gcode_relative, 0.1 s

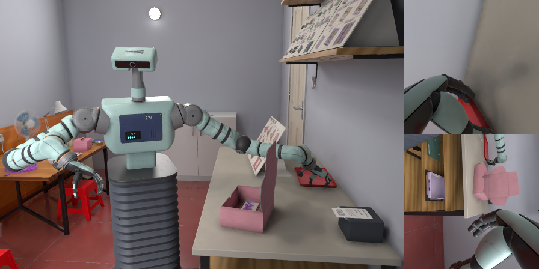R 464 -225 173, 54 2 -84, -3 100 0, 56, tips 13 5 105, 18 73 105, 4 74 105. L 305 799 21, -41 22 -89, -52 -86 3, 54, tips 12 -6 105, 18 -72 105, 3 -73 105. Base. Camera 1534 -150 573, -94 28 -20, 29 96 -2

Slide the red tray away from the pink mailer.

T1 G91 G1 X0.0 Y0.0 Z0.0 A0.0 B0.0 C0.0 S56.1
T2 G91 G1 X-14.6 Y6.5 Z-0.1 A0.4 B1.2 C0.0 S55.8
